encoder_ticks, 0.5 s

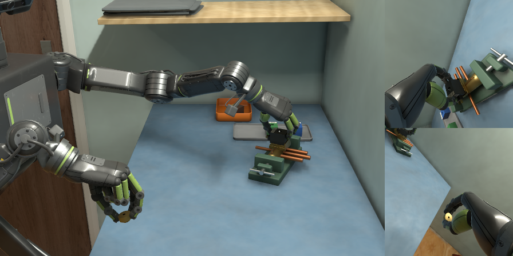R joints 43 60 -19 125 58 -78 19, 484 -268 163, 31 -3 -95, 88 38 27, 16, tips 15 30 124, 23 59 125, 6 62 126, -10 43 56, -22 42 51. L joints 74 26 -51 61 28 -75 5, 708 296 105, 10 45 -89, -98 17 -3, 38, tips 14 -19 124, 24 -71 125, 7 -72 125, -10 -43 56, -22 -42 51. Torso joints 330. Base. Camera 833 -921 653, -28 87 -40, 96 29 -3
2532,2727,1829,3474,2704,1156,2264,16,15,30,124,23,59,125,6,62,126,-10,43,56,-22,42,51,2885,2341,1473,2743,2366,1190,2100,38,14,-19,124,24,-71,125,7,-72,125,-10,-43,56,-22,-42,51,330,0,0,2048

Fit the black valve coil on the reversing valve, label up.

2533,2726,1828,3473,2703,1156,2263,0,15,43,121,22,54,124,6,53,122,-10,43,56,-21,42,51,2871,2342,1471,2744,2359,1202,2107,23,18,-49,115,23,-58,122,6,-58,120,-10,-43,56,-21,-41,52,330,0,0,2048
